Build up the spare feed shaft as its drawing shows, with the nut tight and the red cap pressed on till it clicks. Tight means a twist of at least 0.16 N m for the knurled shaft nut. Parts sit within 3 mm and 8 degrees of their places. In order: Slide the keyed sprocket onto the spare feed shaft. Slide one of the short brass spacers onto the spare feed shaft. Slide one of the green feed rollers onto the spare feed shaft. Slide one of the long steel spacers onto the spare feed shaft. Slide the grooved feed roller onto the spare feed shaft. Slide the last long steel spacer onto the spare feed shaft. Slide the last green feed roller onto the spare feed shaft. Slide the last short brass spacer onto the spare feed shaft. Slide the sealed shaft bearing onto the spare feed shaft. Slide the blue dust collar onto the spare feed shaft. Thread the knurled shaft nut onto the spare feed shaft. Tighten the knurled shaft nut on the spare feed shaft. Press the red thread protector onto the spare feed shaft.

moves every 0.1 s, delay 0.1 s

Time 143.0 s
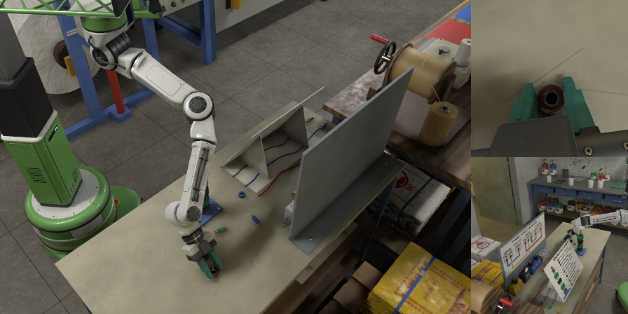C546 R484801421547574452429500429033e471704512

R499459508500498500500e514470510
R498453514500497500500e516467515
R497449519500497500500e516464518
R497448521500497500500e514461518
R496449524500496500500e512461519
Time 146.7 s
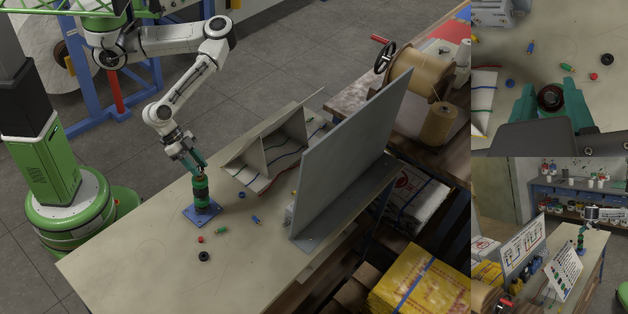C546 R471747484558574466450500414033e487665558

R499506500
R500506500
R500505500
R500505500
R500505500
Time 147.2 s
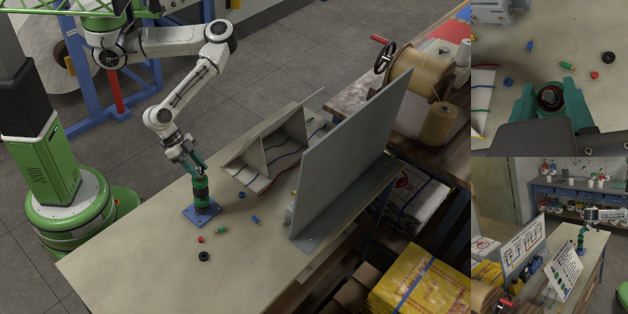C546 R471750484558574466450500414033e488668557

R500504500
hold
hold
R500500500500500500515
R500501500
hold
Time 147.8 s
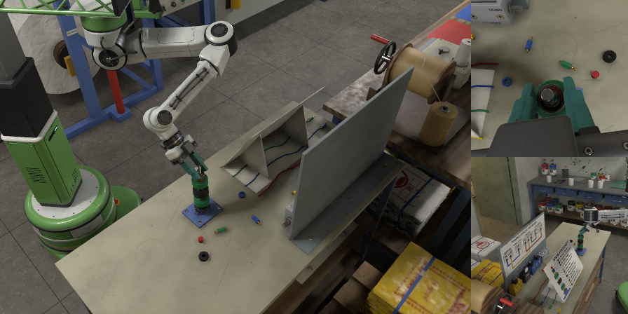C546 R471751484558574466450500414033e488669557

R500501500
hold
hold
hold
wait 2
R491491506e498493497
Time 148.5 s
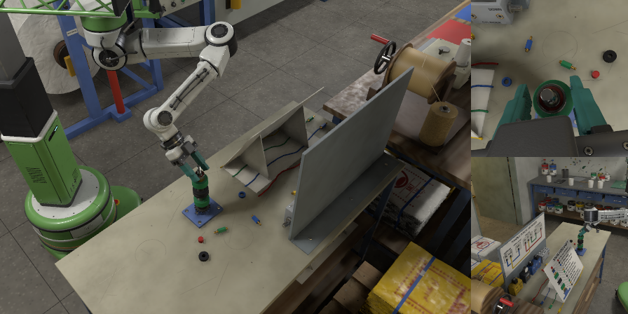C546 R471752484558574466450500414048e488669557

R485481510500499500500e498485498
R494467508500498500500e496474506
R511458501500497500494e494465517
R527456495501496501500e492463524
R538461491501496501500e491469525
